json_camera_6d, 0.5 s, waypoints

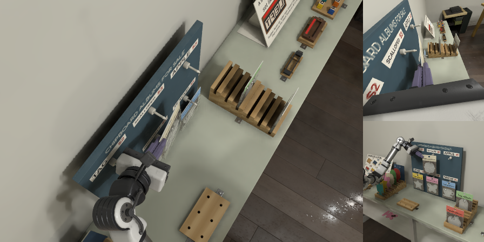R -52 54 819, 35 -56 75, 92 37 -16, 1. Base. Camera 1162, 0 -37 -93
{"arm": {"position": [-0.052, 0.054, 0.819], "rotation": [0.187, -0.739, -0.647, 0.916, 0.369, -0.157], "gripper": 0.001}, "base": [0.000, 0.000, 0.000]}

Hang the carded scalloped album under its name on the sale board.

{"arm": {"position": [-0.063, 0.045, 0.820], "rotation": [0.164, -0.752, -0.638, 0.937, 0.321, -0.138], "gripper": 0.000}, "base": [-0.001, 0.000, 0.000]}
